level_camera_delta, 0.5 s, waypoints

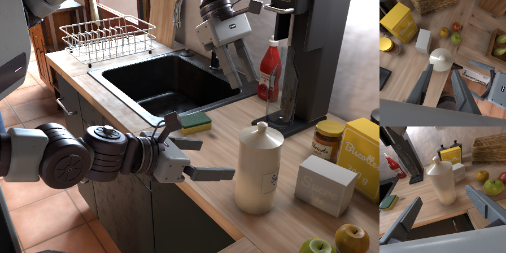R 41 435 616, 81 37 46, 50 -1 -87, 104. L 112 319 713, 39 84 -38, -70 0 -71, 42. Camera 602, 0 51 86, 100 0 0

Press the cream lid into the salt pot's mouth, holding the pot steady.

done
